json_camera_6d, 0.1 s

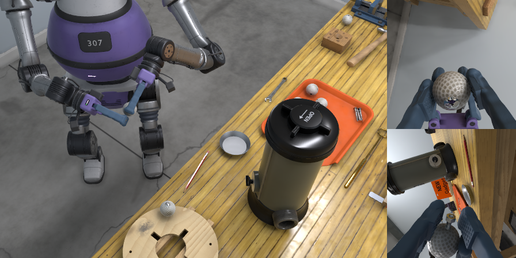R -215 -28 1242, 91 42 -4, -2 12 99, 19. L -192 -60 1246, -43 90 -12, 22 -2 -97, 38. Camera 1059, 2 -65 -76
{"right": {"position": [-0.215, -0.028, 1.242], "rotation": [-0.421, 0.900, -0.116, -0.017, 0.120, 0.993], "gripper": 0.019}, "left": {"position": [-0.192, -0.060, 1.246], "rotation": [0.876, 0.443, 0.190, 0.222, -0.023, -0.975], "gripper": 0.038}}

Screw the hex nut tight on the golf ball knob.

{"right": {"position": [-0.215, -0.028, 1.242], "rotation": [-0.421, 0.899, -0.116, -0.017, 0.121, 0.993], "gripper": 0.000}, "left": {"position": [-0.192, -0.061, 1.246], "rotation": [0.876, 0.443, 0.188, 0.221, -0.023, -0.975], "gripper": 0.000}}
